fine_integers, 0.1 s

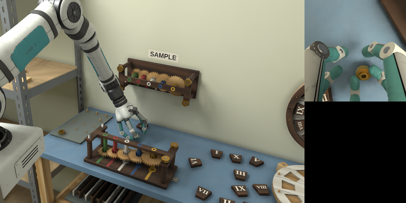R 584 -298 48, -10 -53 -84, 15 83 -54, 48, tips 0 -31 147, 30 -10 147, 20 25 147, -20 26 147, -30 -10 147. Base. Camera -422 -462 688, 90 10 -43, 14 -99 6
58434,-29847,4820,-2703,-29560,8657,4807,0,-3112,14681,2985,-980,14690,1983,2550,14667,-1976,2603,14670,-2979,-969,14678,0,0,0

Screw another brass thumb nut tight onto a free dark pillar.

57869,-30581,5021,-2313,-28810,10781,3271,0,-3105,14683,2972,-983,14694,981,2550,14467,-985,2412,14388,-2941,-926,14674,-9,14,2
